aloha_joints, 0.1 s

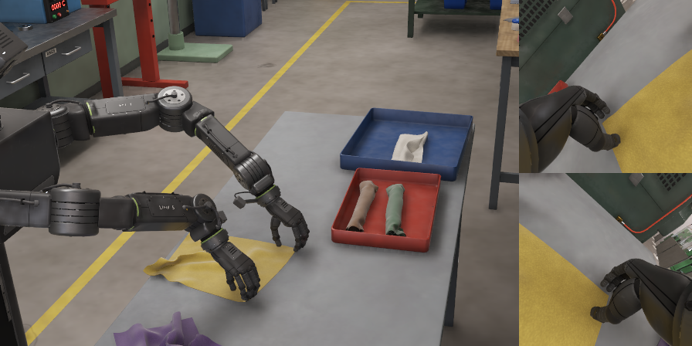R joints 94 1 -117 69 62 -64 96, 624 31 841, 1 0 -100, 97 -23 1, 36, tips 12 15 105, 18 64 106, 3 63 105, -11 64 102, -23 66 92. L joints 92 40 -114 74 76 -35 36, 668 238 840, 1 0 -100, -98 19 -1, 36, tips 12 -15 104, 17 -64 105, 3 -64 105, -11 -64 102, -24 -65 92. Torso joints 658. Base. Camera 1126 -1219 1757, -30 85 -43, 95 31 -5
[1.613, 0.703, -1.988, 1.293, 1.322, -0.612, 0.621, 0.45, 0.012, -0.015, 0.104, 0.017, -0.064, 0.105, 0.003, -0.064, 0.105, -0.011, -0.064, 0.102, -0.024, -0.065, 0.092, 1.637, 0.022, -2.034, 1.209, 1.082, -1.126, 1.670, 0.44, 0.012, 0.015, 0.105, 0.018, 0.064, 0.106, 0.003, 0.063, 0.105, -0.011, 0.064, 0.102, -0.023, 0.066, 0.092, 0.658, 0.000, 0.000, 0.000]

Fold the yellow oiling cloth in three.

[1.594, 0.696, -1.988, 1.281, 1.312, -0.598, 0.627, 0.45, 0.012, -0.015, 0.104, 0.017, -0.063, 0.105, 0.003, -0.064, 0.105, -0.011, -0.064, 0.102, -0.023, -0.065, 0.092, 1.619, 0.016, -2.040, 1.199, 1.070, -1.121, 1.679, 0.44, 0.013, 0.015, 0.105, 0.018, 0.063, 0.106, 0.003, 0.063, 0.105, -0.011, 0.063, 0.102, -0.023, 0.066, 0.092, 0.658, 0.000, 0.000, 0.000]
